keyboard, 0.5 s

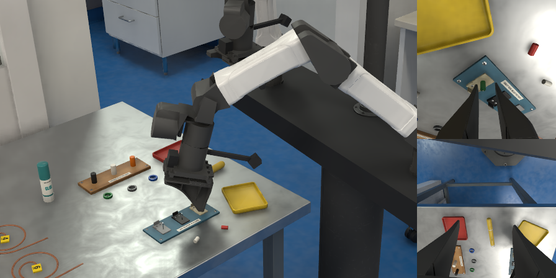R 72 648 1504, -8 100 3, 53 7 -84, 75. L -58 825 1250, -27 96 -3, 11 0 -99, 24. Camera 853, -2 47 88, 100 5 0

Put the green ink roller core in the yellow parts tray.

L> f1 w5 i1 x24
